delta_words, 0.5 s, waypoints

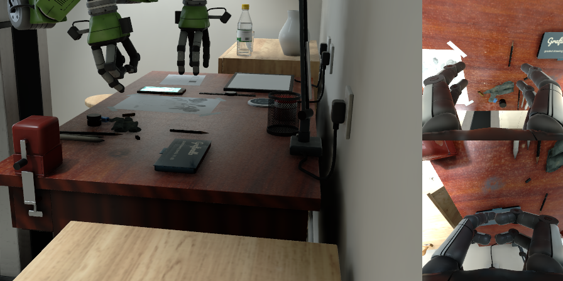R -187 222 1117, 20 98 -3, 29 -3 96, 0, tips 0 0 147, 18 11 108, -18 12 108, -18 -12 108. L -40 217 1369, 0 100 0, -20 0 -98, 98, tips 18 58 147, 18 -56 147, -18 -56 147, -18 56 147. Camera 376, 0 29 96, 100 -1 0

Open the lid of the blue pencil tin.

R right 58 up 5 cw 6 tipright 12t500500500i500500500m500500500r500500500 L left 11 up 8 near 21 cw 1 close 35t500486500i500523485m500523485r500477485
